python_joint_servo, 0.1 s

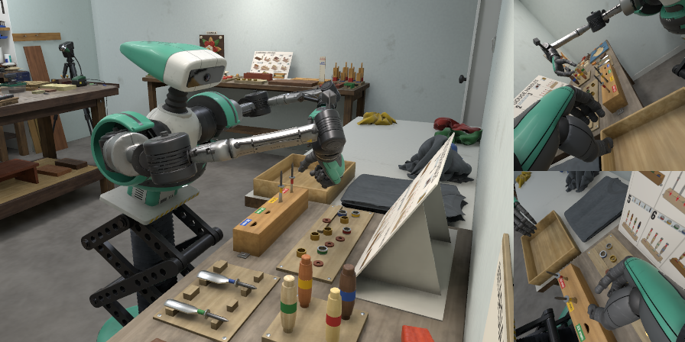R joints 117 32 -89 59 140 -93 13, 553 -82 186, -77 32 -55, 59 69 -43, 10, tips 15 29 124, 15 64 125, 7 44 74, -10 41 66, -21 39 60. L joints 69 91 -40 106 147 -80 -68, 427 291 150, 3 -34 -94, -8 94 -34, 34, tips 15 -22 125, 21 -71 125, 4 -71 126, -12 -72 122, -27 -74 109. Torso joints 136. Base. Camera 901 -1038 524, -43 84 -32, 89 45 0
right.servo_j([2.035, 0.550, -1.545, 1.025, 2.440, -1.626, 0.226])
right.gripper.move(0.010)
right.move_thumb(0.015, 0.029, 0.124)
right.move_index(0.015, 0.064, 0.125)
right.move_middle(0.007, 0.044, 0.074)
right.move_ring(-0.010, 0.041, 0.066)
right.move_little(-0.021, 0.039, 0.060)
left.servo_j([1.198, 1.589, -0.691, 1.846, 2.569, -1.404, -1.186])
left.gripper.move(0.034)
left.move_thumb(0.015, -0.022, 0.125)
left.move_index(0.021, -0.071, 0.125)
left.move_middle(0.004, -0.071, 0.126)
left.move_ring(-0.012, -0.072, 0.122)
left.move_little(-0.027, -0.074, 0.109)
torso.move(0.136)
base.move(0.000, 0.000, 0.000)

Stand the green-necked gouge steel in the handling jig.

right.servo_j([2.130, 0.713, -1.603, 1.175, 2.313, -1.559, 0.450])
right.gripper.move(0.009)
right.move_middle(0.006, 0.044, 0.073)
left.servo_j([1.199, 1.589, -0.690, 1.846, 2.569, -1.404, -1.185])
left.move_index(0.021, -0.072, 0.125)
left.move_little(-0.027, -0.075, 0.109)
